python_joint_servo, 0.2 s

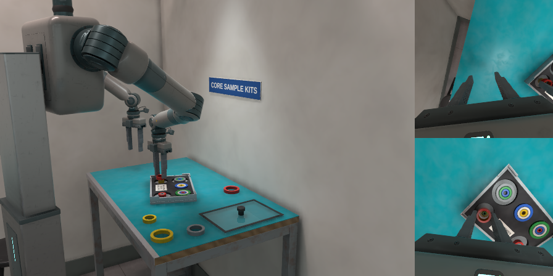R joints 61 -6 -101 70 -116 74 -100, 512 151 54, 0 0 -100, 5 -100 0, 42. L joints 85 57 -124 98 81 -53 60, 542 421 129, 0 0 -100, 26 -97 0, 64. Torso joints 918. Camera -435 -1243 612, 65 73 -22, 74 -67 -1
right.servo_j([1.062, -0.100, -1.765, 1.229, -2.026, 1.288, -1.747])
right.gripper.move(0.042)
left.servo_j([1.490, 0.996, -2.156, 1.708, 1.409, -0.930, 1.040])
left.gripper.move(0.064)
torso.move(0.918)

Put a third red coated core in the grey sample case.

right.servo_j([1.043, -0.115, -1.778, 1.183, -2.033, 1.269, -1.766])
right.gripper.move(0.031)
